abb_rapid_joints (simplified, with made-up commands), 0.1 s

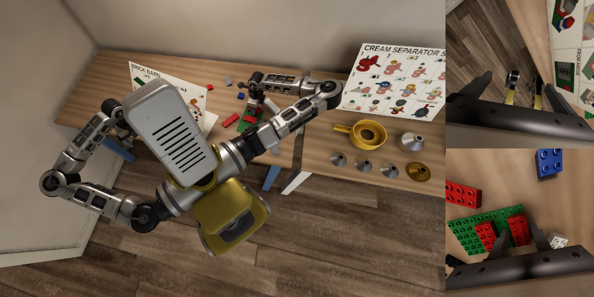R joints 37 109 -49 129 -85 73 -8, 269 -413 25, 0 -1 -100, 54 -84 0, 46. L joints 109 37 -87 108 -71 99 -107, 386 120 169, 0 0 -100, 0 -100 0, 110. Torso joints 251. Base. Camera -174 -6 907, 37 -15 -92, -57 -82 -10
T_ROB_R: MoveAbsJ [36.5,108.9,-48.7,128.6,-84.8,72.7,-7.6], v10, fine, tool0;
T_ROB_R: g_MoveTo 45.5;
T_ROB_L: MoveAbsJ [109.1,37.2,-87.0,108.4,-70.8,98.8,-106.8], v10, fine, tool0;
T_ROB_L: g_MoveTo 110.0;
Set_torso [251.0];
Set_base [0.0,0.0,0.0];

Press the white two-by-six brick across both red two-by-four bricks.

T_ROB_R: MoveAbsJ [37.6,110.0,-46.7,128.5,-82.3,74.9,-8.1], v80, fine, tool0;
T_ROB_L: MoveAbsJ [109.0,37.2,-87.0,108.4,-70.9,98.7,-106.8], v10, fine, tool0;
